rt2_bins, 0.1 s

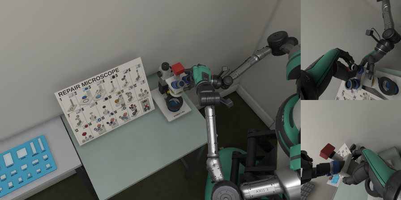R 531 -152 213, 68 73 0, 73 -68 1, 70, tips 15 4 125, 24 89 126, 6 88 125, -10 40 66, -21 39 59. L 473 -112 318, 43 -40 -81, 6 91 -41, 26, tips 15 -26 125, 24 -67 125, 7 -67 126, -10 -41 60, -21 -40 55. Base. Camera 479 617 1229, 13 -52 -84, -96 -27 2

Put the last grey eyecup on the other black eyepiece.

0 128 128 128 128 128 128 87 128 130 128 128 126 128 128 125 128 128 128 128 128 128 128 128 128 128 128 128 128 227 128 128 128 128 128 128 128 128 128 128 128 128 128 128 128 128 128 128
